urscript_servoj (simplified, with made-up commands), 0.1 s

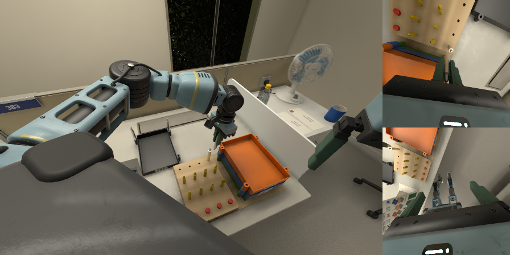R joints 113 29 -62 116 -69 114 -87, 347 -116 454, 0 0 -100, 0 -100 0, 110. L joints 107 25 -107 77 96 -80 19, 538 170 179, -8 7 -99, 52 85 1, 13. Torso joints 483. Base. Head 32 44. Camera 128 43 659, 61 38 -69, 53 -85 0
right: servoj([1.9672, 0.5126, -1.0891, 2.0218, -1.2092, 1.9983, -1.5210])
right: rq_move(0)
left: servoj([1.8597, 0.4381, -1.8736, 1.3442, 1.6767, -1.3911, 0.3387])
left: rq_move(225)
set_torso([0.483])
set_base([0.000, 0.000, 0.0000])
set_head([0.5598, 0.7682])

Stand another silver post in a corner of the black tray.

right: servoj([1.9754, 0.5106, -1.0855, 2.0211, -1.2049, 2.0015, -1.5176])
left: servoj([1.9198, 0.5781, -1.8970, 1.5352, 1.6604, -1.3842, 0.2802])
left: rq_move(255)
set_torso([0.481])
